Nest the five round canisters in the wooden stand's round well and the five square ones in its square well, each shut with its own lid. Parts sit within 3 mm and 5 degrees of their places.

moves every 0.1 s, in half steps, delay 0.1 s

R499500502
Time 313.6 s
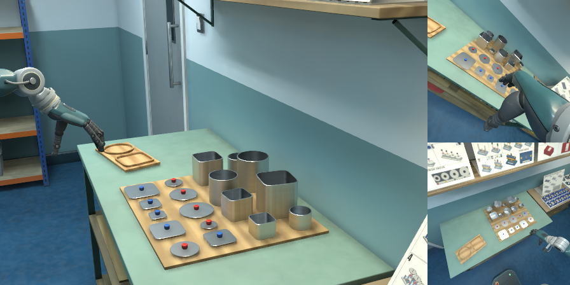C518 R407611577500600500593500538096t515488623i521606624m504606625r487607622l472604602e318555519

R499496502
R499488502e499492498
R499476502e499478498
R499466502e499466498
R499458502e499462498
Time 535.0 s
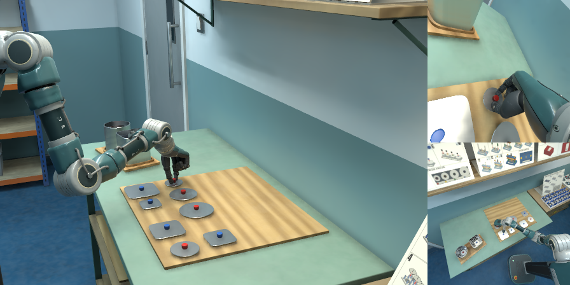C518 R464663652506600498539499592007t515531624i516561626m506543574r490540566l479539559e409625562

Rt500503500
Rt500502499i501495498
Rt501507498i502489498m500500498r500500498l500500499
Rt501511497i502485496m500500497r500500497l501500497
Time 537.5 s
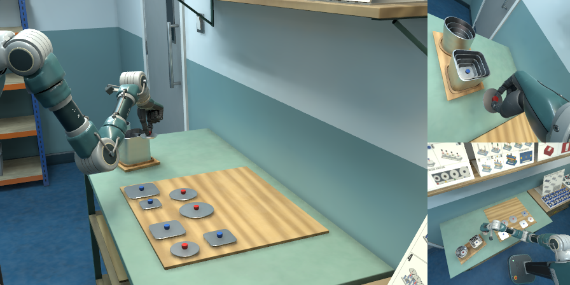C518 R439632688506600499528499596004t515532624i516557625m507545562r490543556l478542551e415622595

R436494587502492501500
R436494587502494501500
R438492586502494499500
R435492585502494499500
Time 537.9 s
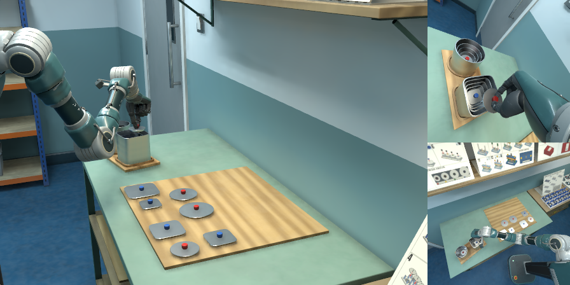C518 R426631708505600499523500597004t515532624i516557625m507545562r490543556l478542551e409617611

R435492585502494499500
R436492587e479458570
R439496584502496499500e484452566
R443500577502496499500e493448560
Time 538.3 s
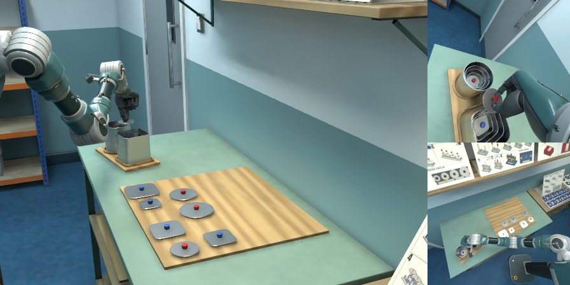C518 R413630727505600499519500598004t515532624i516557626m507545562r490543556l478542551e403610626

R452504564e496452549
R468510543502498499500e500464533
R481514521e505478517
R491508506
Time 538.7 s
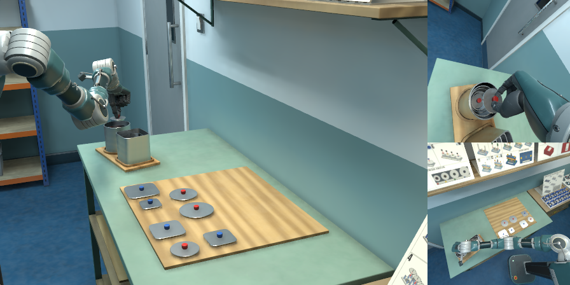C518 R403631741506600499517500599004t515532624i516557626m507545562r490543556l478542551e402600637

R498502501
hold
R497500497
hold
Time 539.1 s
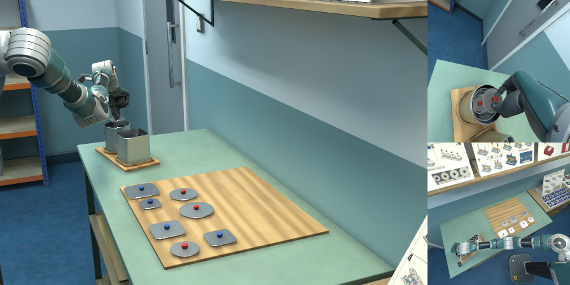C518 R402633743506600500517499599004t515532624i516557626m507545562r490543556l478542551e402599637

hold
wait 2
R497496497
hold
hold
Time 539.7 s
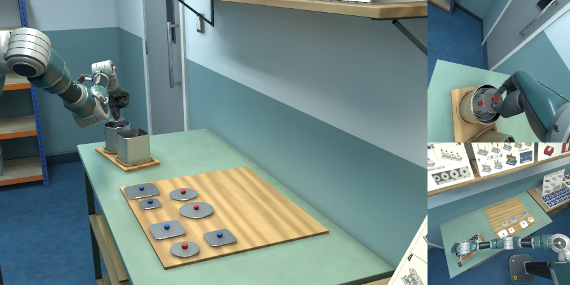C518 R402633742506600500517499599004t515532624i516557625m507545562r490543556l478542551e402599637

hold
R499508498501500502500
R499520498
R499532498499502502500
R499540498
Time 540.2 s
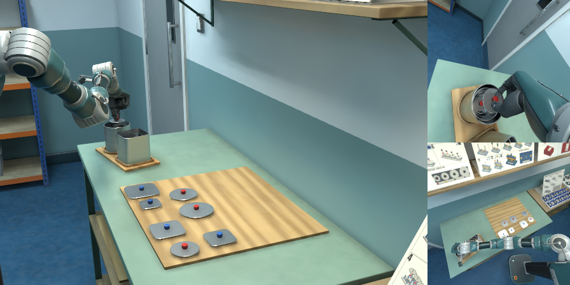C518 R402635742505600500517499599004t515532624i516557626m507545562r490543556l478542551e402600637

R497544497500500500500
R497542497
R497534497
R499522496
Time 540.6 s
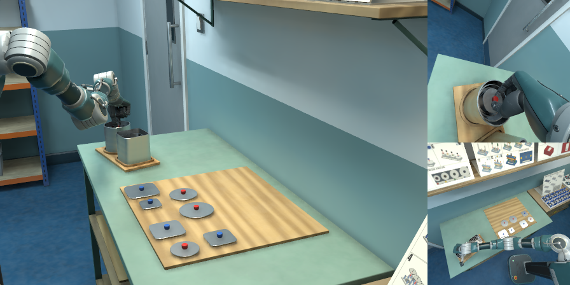C518 R402644742504600499517500598004t515532624i516557626m507545562r490543556l478542551e401601636

R499512496
R498504499
R498500499
hold
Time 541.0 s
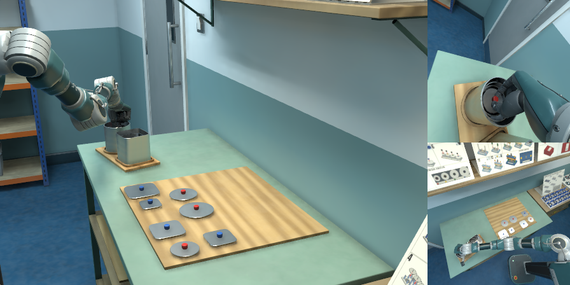C518 R402648742504600499517500598004t515532624i516557626m507545562r490543556l478542551e401602636

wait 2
R498500499
R498504499
R497508497
R497508497
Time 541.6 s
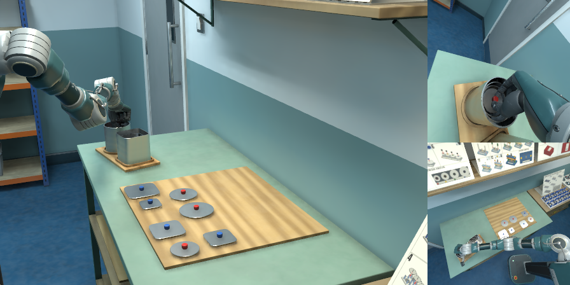C518 R402649743504600499517500598004t515532624i516557626m507545562r490543556l478542551e400601636

R497506497
R498502499
R499502498
hold
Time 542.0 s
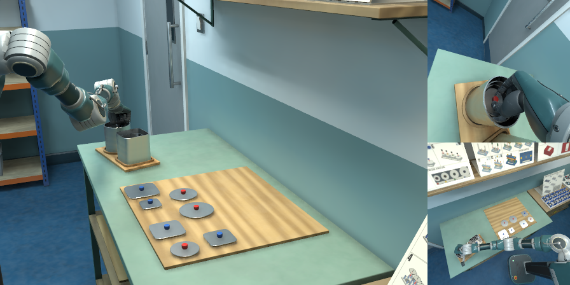C518 R402650743504600499517500598004t515532624i516557625m507545562r490543556l478542551e400602636

hold
hold
R497498495
R496496493
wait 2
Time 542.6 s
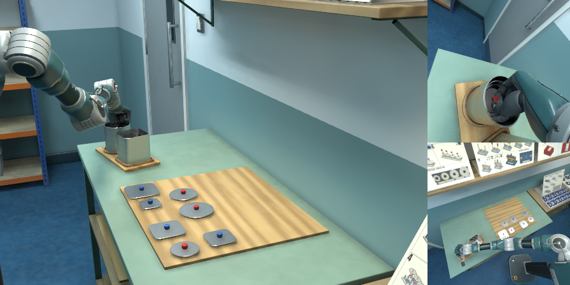C518 R402650742504600499517500598004t516532624i516557626m507545562r490543556l478542551e400602636

hold
Rt501507498i501494498
Rt500499500i500499500
Ri500501500
Rt500499500i500501500
